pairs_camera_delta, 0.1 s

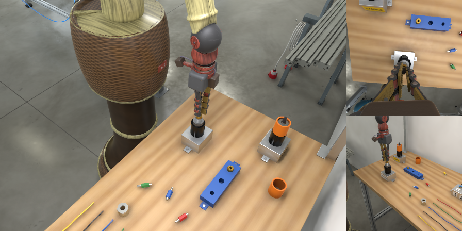R 87 -19 978, 0 67 74, -52 63 -58, 8. Base. Camera 883, 0 -67 -74

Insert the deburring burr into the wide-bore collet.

position x=+0 y=+0 z=+0 rotation rx=-0.1 ry=+0.1 rz=-0.1 grip=+15 | base forward=+0 left=+0 turn_left=+0.0
